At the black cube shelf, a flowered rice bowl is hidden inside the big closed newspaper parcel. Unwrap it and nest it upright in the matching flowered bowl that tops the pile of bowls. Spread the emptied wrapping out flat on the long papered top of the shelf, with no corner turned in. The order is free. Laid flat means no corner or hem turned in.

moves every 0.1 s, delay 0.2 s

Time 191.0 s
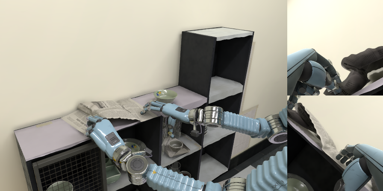C524 R516629475465591523424458549108t517510620i525672617m507672617r489671613l472667591e633623459 L455614441445556562546582467000t515419625i522408627m506411627r491435558l478437551e563622368

Ri500498502m500497501 L483501489503497501500
Ri500497502 L483501490502497501500
L483501489502497500500
L484502489502497500500
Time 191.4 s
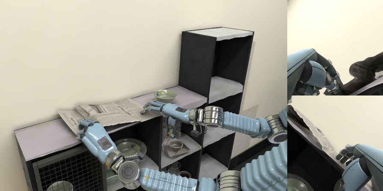C524 R516629475465591524424458549108t517510620i525671617m507671617r489671613l472667591e633623459 L448614436442552563545585472000t515419625i522408627m506411627r491435558l478437551e560620372

Rm500497502 L485502490502497501500
L491500495
R500502501499500499500 L497500498
R501502501i499497502
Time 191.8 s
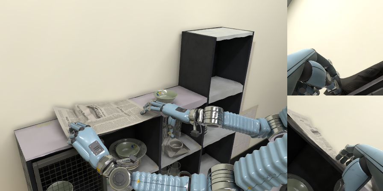C524 R515628475464590524424457549108t517510620i525671617m507670618r489671613l472667591e633623459 L441615432439549562545586476000t515419625i522408627m506411627r491435558l478437551e554616374

hold
Rm499498501
Lt503484494i501509497m500506497r499500502l501500502
Lt502498499i503496499m501493499r500503505l501501503
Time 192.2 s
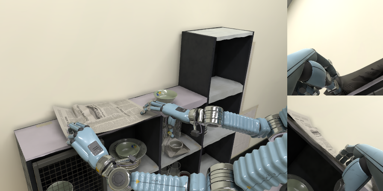C524 R515628475464590523424457549108t517510620i525670618m507670618r489671613l472667591e633623460 L441614432439549562545586476000t515419625i522408627m506411627r491435558l478437551e554615374

Lt501509503i503485500m501483500r500501511l502502510
Lt500513503i501484500m500483500r500501507l501501505
Li500487500m500488501r500500504
Lt500504501i500496500m500496500r500500503l501500502
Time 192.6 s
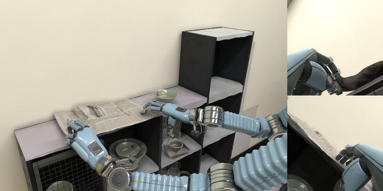C524 R515628475464590523424457549108t517510620i525670618m506670618r489671613l472667591e633623460 L441615432439550562546586476008t516423627i526399627m507398627r491438566l479439558e554615374

Lt500505501l501500502
Lr500500503l501500502
Lt500504500r500499502l501500502
Lt500504500
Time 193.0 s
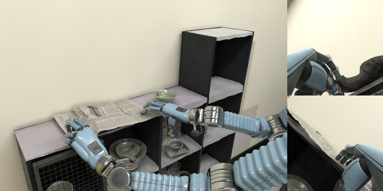C524 R515628475464590523424457549108t517510620i525670618m506670618r489671613l472667591e633623460 L441614431439549562545586476020t516428628i526391627m507391627r491437570l479439560e554615374

Lt499505500l501500502
hold
Lt499506501
Rm500499501 Lt499505501
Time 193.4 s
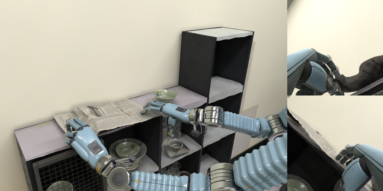C524 R516628475464590523424457549108t517510620i525670618m506670618r489671613l472667591e633623460 L441614432439549562545586477021t516429628i526392627m507391627r491437572l480439563e554615374

hold
hold
Lt500506501
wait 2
Lt500505501
Ri500498502
Lt500504500
Lt500504500
L501504500
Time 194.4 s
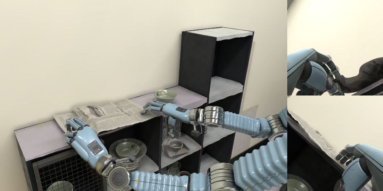C524 R516628475464590523424457549108t517510620i525670618m506670618r489671613l472667591e633623460 L441613432439549562545586477022t516430628i526392627m507391627r491437572l480439563e554615374

L505503492t499504501
L510503484
Ri500497501 L513502479
L514499479t500499500
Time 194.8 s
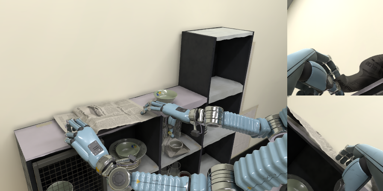C524 R516628475464590523424457549108t517510620i525670618m507670618r489671613l472667591e634623459 L442614431439549562545586477021t517429628i526392627m507391627r491437572l480439563e555616373

L514499481t500497500e515511485
L511499483e512509488
Rm500498500 L506499490e507505492
L502500496e502502497
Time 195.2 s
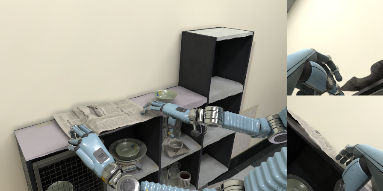C524 R516628475464590523424457549108t517510620i525670618m506670618r489671613l472667591e634623459 L447614421439550562546586476023t516431629i526392627m507391627r491437572l480439563e562622365

hold
Rm500499501
hold
hold
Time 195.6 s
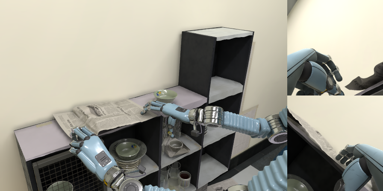C524 R516628475464590523424457549108t517510620i525670618m506670617r489671613l472667591e633623459 L449614418439550562546586476022t516430629i526392627m507391627r491437572l480439563e563624363

hold
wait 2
Ri500498502
hold
hold
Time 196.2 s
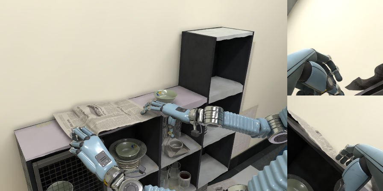C524 R516628475464590523424457549108t517510620i525670618m507670618r489671613l472667591e633623459 L449614418439550562546586476022t516430629i526392627m507391627r491437572l480439563e563624363

Rm500499501
Ri500498501
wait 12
Lt510495499i501490502m500497502
Lt538479489i503462502m501476509r500501513l500501504
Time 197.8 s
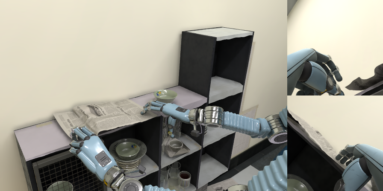C524 R516628475464590523424457549108t517510620i525670618m507670618r489671613l472667591e634623459 L449614418439550562546586476022t516430629i526392627m507391627r491437572l480439563e563624363

Lt551463470i503432487m500438503r496467552l498490530
Lt539452451i502424462m498411477r489401550l487447549
Lt505452446i500449461m497423457r490366501l478395516
Lt488467462r494398463l477401480
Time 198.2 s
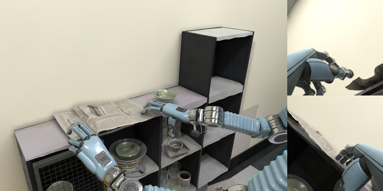C524 R516628475464590523424457549108t517510620i525670618m507670618r489671613l472667591e634623459 L449614418439550562546586476047t565401609i529334623m507343635r489421614l478436586e563624363

Lt488485484i500493489m499486480
Lt491495496i500497495r500489485
L500500501t495498498r500496493l499496494
L503499506495500497500m500499499
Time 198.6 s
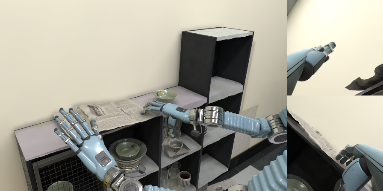C524 R516628475464590523424457549108t517510620i525670618m507670618r489671613l472667591e634623459 L449614418439549562546586476055t561361562i529297588m505283593r480297593l456327581e563624363

L507497513490501495500e496500464
L509494515490501494500l500499498e486493449
L510495515491501495500l501500500e478483446
Ri500497501m500499500 L510491519493502497500e463466444
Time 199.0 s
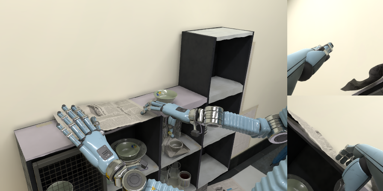C524 R516628475464590523424457549108t517510620i525670618m507670618r489671613l472667591e634623459 L451613422442558557550581468054t556360560i529296587m505282591r480294587l455324577e562624356

L511495516492502497500l500501500e452447445
L512501515488501494500
R500502500 L513503517485501491500
Ri500498502 L514504521483500489500
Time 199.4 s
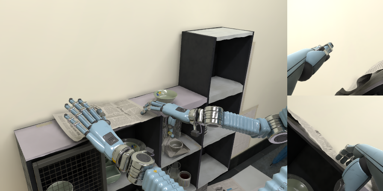C524 R516628475464590523424457549108t517510620i525670617m507670617r489671613l472667591e634623459 L455612429447568550554573458054t556360560i529296587m505282591r480294587l456325577e547609332

L515504525484500489500
L517506530485501489500
L518508534485501488500
Rm500500501 L518509535485500488500
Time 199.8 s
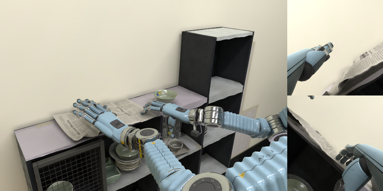C524 R516628475464590523424457549108t517510620i525670618m507670617r489671613l472667591e633623459 L462614438458585532564552444054t556360560i529296587m505282591r480294587l455325576e531585330

L518511535487499488500e487480540
L515516530490499490500
L510521522492500493500
L505526512496500496500
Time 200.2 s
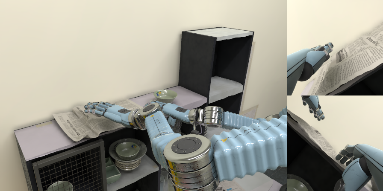C524 R516628475464590523424457549108t517510620i525670618m507671618r489671613l472667591e633623459 L470619452474596512571528436054t556360560i529296587m505282591r480294587l455325576e523574345

Rm499499501 L499525504
L490520499
L482514497
L475507496
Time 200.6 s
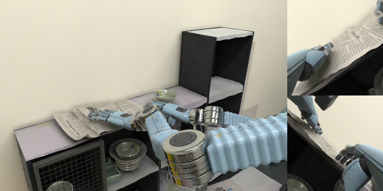C524 R516628475464590523424457549108t517510620i525670618m506671618r489671613l472667591e633623459 L471630456479598507573520435054t556360560i529296587m505282591r480294587l455325576e523577354

Rm500498501 L471502495r500500501
L470500495
L470501494
L468500494m497500501
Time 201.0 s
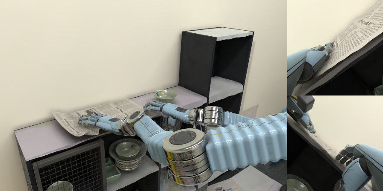C524 R515628475464590523424457549108t517510620i525670618m506671618r489671613l472667591e633623459 L460632454479597507572521434054t556360560i529296587m507282591r480294587l455325576e524577357

Ri499497502 L469500495
L470500495
Rm500498500 L472499496
L478489494e497483514
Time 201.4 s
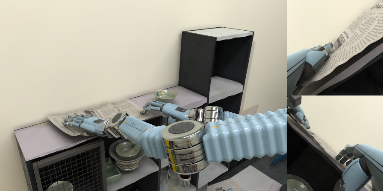C524 R515628475464590523424457549108t517510620i525670618m506671618r489671613l472667591e633623459 L447633452479597507573521434054t556360560i529296586m505282591r480294588l455325576e523575362

L487478493e495479500
Rm500498501 L498471489500500500500
L512472487
Ri499497502 L528481484501502500500
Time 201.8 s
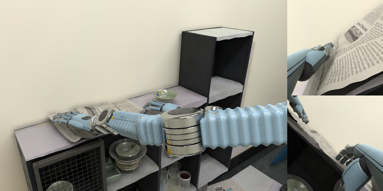C524 R515628475464590523424457549108t517510620i525670618m506670617r489671613l472667591e633623459 L439626449479597507573521435054t557360560i529296586m504282592r480294588l455325576e522568367

L540494480501504500500
L545500478501504500500
L547500479502504499500
Rm501499501 L548501479502504499500e509499458
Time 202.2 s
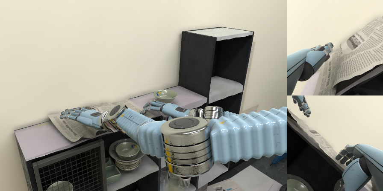C524 R515628475464590523424457549108t517510620i525670618m506670618r489671613l472667591e633623459 L451620441478597509570522432054t557360560i529296586m504282592r480294588l455325576e521565349

L546502479501504499500e510497463
L540502483501503499500e509496471
L531501487501503499500e508497478
L517501493
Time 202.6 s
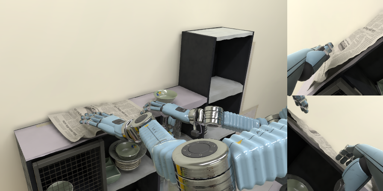C524 R515628475464590523424457549108t517510620i525670618m507670618r489671613l472667591e633623459 L471620432479597513567524430054t557360560i529296586m504282592r480294588l455325576e525566330

hold
hold
hold
Ri499497501 L500511498
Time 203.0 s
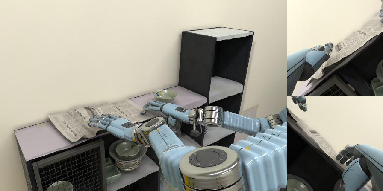C524 R515628475464590523424457549108t517510620i525670618m507670618r489671613l472667591e633623459 L477621429480597514566524428054t557360560i529296586m504282592r480294588l455325576e527565324

L499522496
L498527496
Rm500499501 L497525495
L491518490
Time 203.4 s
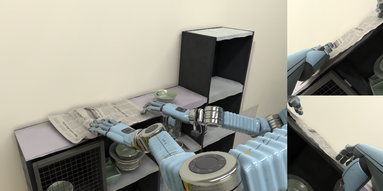C524 R515628475464590523424457549108t517510620i525670618m507670618r489671613l472667591e633623459 L477627428480597514565524428054t557360560i529296586m504282592r480294588l455325576e527568324

L483509486
L479503483
L478501483
Ri500498502 L478500483
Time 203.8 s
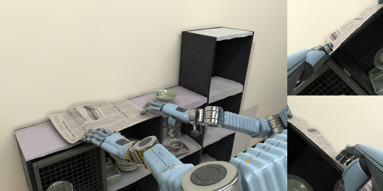C524 R515628475464590523424457549108t517510620i525670618m507670618r489671613l472667591e633623459 L472633424480597514565524428054t557360560i529296587m504282592r480294588l455325576e529572323

L477500483
L478500482
L478500483
L477500483
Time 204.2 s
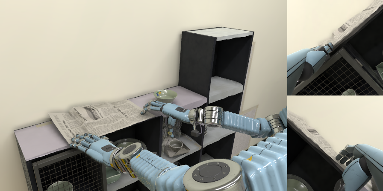C524 R515628475464590523424457549108t517510620i525670618m507670618r489671613l472667591e633623459 L462633416480597514565524428054t557360560i529296586m504282592r480294588l455325576e529570322

L478499483
L482491484
R501501501m500499500 L487482485
R501492501 L493473486
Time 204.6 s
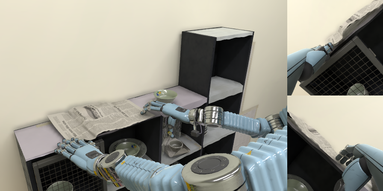C524 R515628475464590523424457549108t517510620i525670618m507670618r489671613l472667591e634623459 L452633408480597514565524428054t557360560i529296586m504282592r480294588l455325576e528567322

R500481501 L498467488
R500472500i500499500 L501467490
R500471500i500502499m500501500 L501472491
R500474500 L500484495
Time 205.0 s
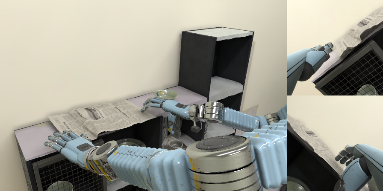C524 R515623475465591523424458549108t517510620i525668619m507670618r489671613l472667591e632622460 L449620402480597514565524428054t557360560i529296587m504282592r480294588l455325576e528556319

R500479500i500502499e492494507
R500488500e495496506 L500500500
hold
R501499500
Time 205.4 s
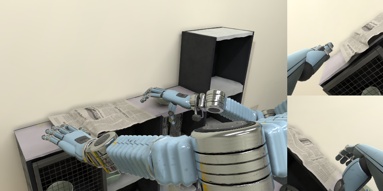C524 R515613475465591523424458549108t517510620i525670618m507671618r489671613l472667591e628619463 L449615401480597514565524428054t557360560i529296587m504282592r480294588l455325576e529548318

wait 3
Lt504501502i500502504m500501501
Lt521518515i499512516m501507509r500509513l500501503
Lt524546540i498522526m502527525r503555541l503522524
Lt499574558i497537532m502548531r508615528l515578534
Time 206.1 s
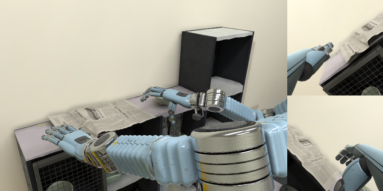C524 R515612475465591523424459549108t517510620i525670618m507671618r489671613l472667591e628619463 L449615401480597514565524428054t558360561i529297588m504282592r480294588l455325576e529548318

Lt452590551i498529521m501546522r509622473l523605497
Lt442570527i499522512m501528509r506577446l517582459
Lt456541505i500512505m500515502l513532460
Lt481518497m500507500l505505484
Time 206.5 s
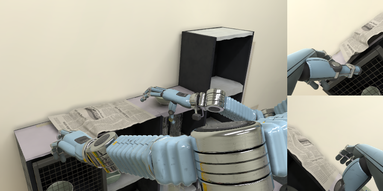C524 R516612475465591523424459549108t517510620i525670618m507671618r489671613l472667591e628619463 L449615401480597514566524428087t562435622i526333623m506330625r488413616l467408608e529548318

Lt492507498r500501493l502501493
R504500498 L501497504t496496500i500509500m500509500l501500494
R517500490 L504492516502500501500t498480501i500512500m500512500
R531499482 L506486529504500502500i500511499m500512500
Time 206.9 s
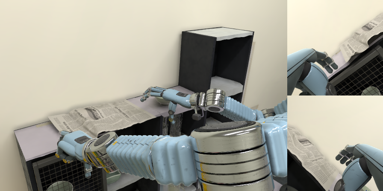C524 R515612475465591523424459549108t517510620i525670618m507671618r489671613l472667591e628619463 L449615401480597514565524428108t518476627i526345628m507344627r491437575l480440567e529548318

R541500477 L508482537505500503500t500491499i500511500m500512500e494506511
R546501477 L508480540505500503500t500497499i500512500m500512500e493505514
R550505484 L508480542505500503500i500512500m500512500
R551509493e547510498 L509480541505501503500i500512500m500512500
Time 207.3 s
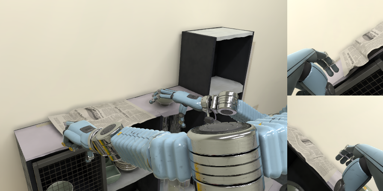C524 R527612468465591523424458549108t517510620i525670618m507671618r489671613l472667591e636623460 L451610412477596519565529430082t516458628i526360627m507360627r491437572l479440563e528550321

R550514504500501500500e554504503 L511481541505501503500t500496499i500512500m500512500
R548517515 L514483541505502502500t500490500i500512500m500512500
R545519521500501499500 L520486539504504502500t500488500i500505500m500505500
R544520524500502499500 L526490535503505502500t500488500i500504500m500505500
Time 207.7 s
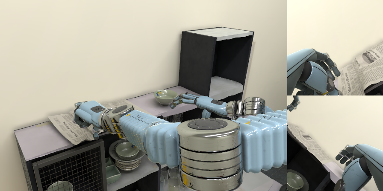C524 R549616465464590524424457550108t517510620i525670618m507671618r489671613l472667591e657628459 L455601430474593526563537432064t516457628i526376627m506376627r491437572l479440563e524553328

R544520525500502500500e561481504 L531494532502507501500t500488499
R543519525 L534498529501508500500t500498500i500503500r500500499
R543520526500501500500 L537499529501508500500t500499500i500501500
R543520525500502500500 L537499529501509500500t500496500i500502500m500502500
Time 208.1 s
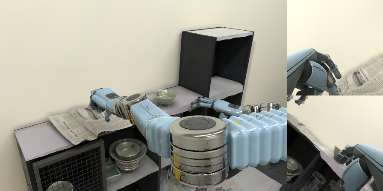C524 R568624475465591524425457551108t517510620i525670618m507671618r489671613l472667591e684622461 L466597446474591532557541429042t516442628i526384627m506384627r491437572l479440563e522556334

R542520525e546472489 L536499528500509500500t501488499i499506499m500506499r500500497l501500497e497500514
R542520525501502500500e541472487 L536499528500509500500t500499500i499500500m501500500r499500500l501500500e497500515
R543520525 L537499528501509500500t500501499i500498500m500498500r500500501e497502517
R541519524500502500500 L537499528501508500500t500503500
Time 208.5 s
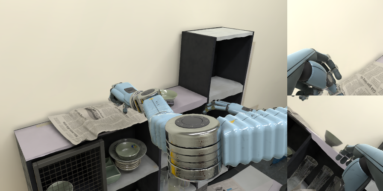C524 R587633486465590525426457552108t517510620i525670618m507671618r489671613l472667591e707610458 L482596459479591536547542422033t516436627i526387627m506387627r491437570l479440562e521558340

R533515520500502500500 L536498528501508500500
R524511514 L536498528500509500500
R512506507 L536499528500509501500
L536499528501508500500
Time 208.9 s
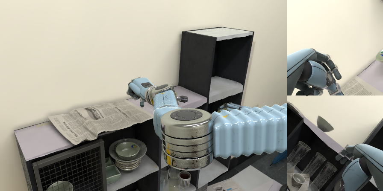C524 R604641496465590526427457553108t517510620i525670618m507671618r489671613l472667591e720601449 L498596472483591539537542417035t516437627i525385627m506385627r491437571l480440563e520560348

R500500500 L536499528501508500500e501504525
L536499528501509500500e501499525
L536499527501509500500e502501526
L531502525500507500500
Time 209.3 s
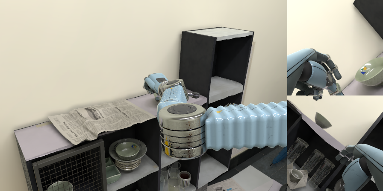C524 R607642498465590526428457554108t517510620i525670618m507671618r489671613l472667591e722600447 L515595484488590541526543414036t516437627i525385627m506385627r491437571l480440563e520561358

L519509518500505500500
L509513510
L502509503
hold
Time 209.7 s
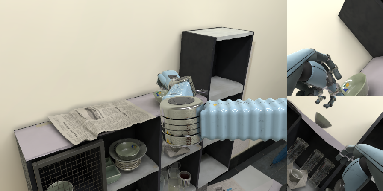C524 R608642498465590526428457554108t517510620i525670618m507671618r489671613l472667591e722600447 L528597495492590543516543411036t516437627i525385627m506385627r491437571l480440563e521563369

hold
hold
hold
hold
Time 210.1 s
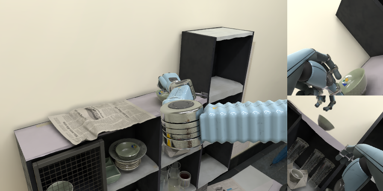C524 R608642498465590526428457554108t517510620i525670618m507671618r489671613l472667591e722600447 L528599496492590543516544411036t516437627i525385627m506385627r491437571l480440563e522565369

L506500508
L512500517
L515499522
R500500500 L516499521
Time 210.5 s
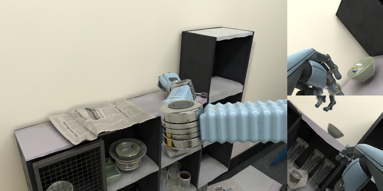C524 R607642498465590526428457554108t517510620i525670618m507671618r489671613l472667591e722600447 L529599497493590543516544411036t516437627i525385627m506385627r491437571l480440563e522566371

L515499521
L514500521
L514500519e508500520
L512499515
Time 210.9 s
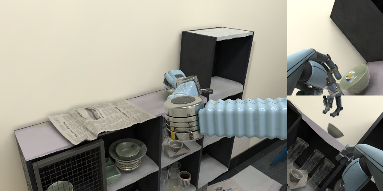C524 R608642498466590526428457554108t517510620i525670618m507671618r489671613l472667591e722600447 L536599507493590543516543411036t516437627i525385627m506385627r491437571l480440563e525567381

L506499508
L502500502
hold
hold
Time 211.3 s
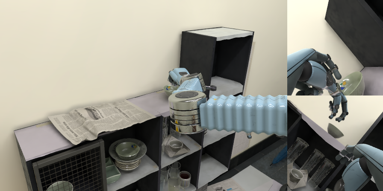C524 R608642498465590526428457554108t517510620i525670618m507671618r489671613l472667591e722600447 L541599514493590543516543411036t516437627i525385627m506385627r491437571l480440563e528567388

L500509503
L500518507
L501520507
L500517505
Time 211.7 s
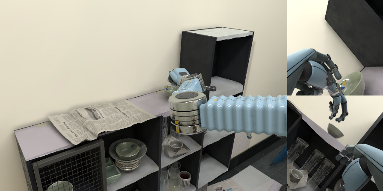C524 R607642498465590526428457554108t517510620i525670618m507671618r489671613l472667591e722600447 L541601514492590543516544411036t516437627i525385627m506385627r491437571l480440563e529568388

L500515504
L499512503
L500507502
hold
